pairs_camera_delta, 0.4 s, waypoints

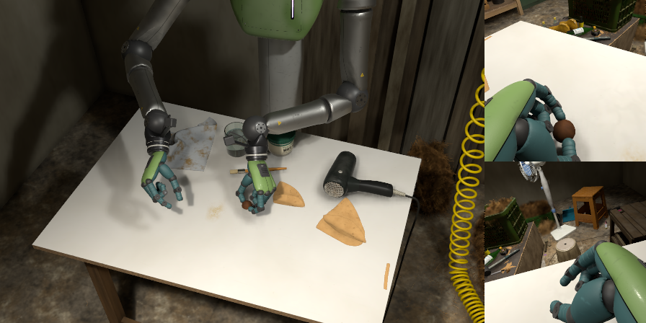R -184 103 1553, 58 81 4, -69 52 -51, 12, tips 15 28 125, 15 65 125, 6 44 74, -10 40 66, -21 39 60. L 11 129 1627, -39 82 43, -57 -58 58, 14, tips 17 -25 106, 18 -64 108, 6 -44 66, -9 -41 59, -21 -41 53. Camera 1287, -5 -70 -72

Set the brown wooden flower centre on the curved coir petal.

R: position x=+0 y=+0 z=+0 grip=+1 thumb thumb_x=+0 thumb_y=+0 thumb_z=+0 index index_x=+0 index_y=+0 index_z=+0 middle middle_x=+0 middle_y=+0 middle_z=+0 ring ring_x=+0 ring_y=+0 ring_z=-1 little little_x=+0 little_y=+0 little_z=+0 | L: position x=+157 y=+18 z=-41 rotation rx=+0.2 ry=+1.7 rz=+1.1 grip=-3 thumb thumb_x=-1 thumb_y=-1 thumb_z=-1 index index_x=+0 index_y=+3 index_z=-1 middle middle_x=+0 middle_y=+0 middle_z=+0 ring ring_x=+0 ring_y=+0 ring_z=+0 little little_x=+1 little_y=+1 little_z=+0
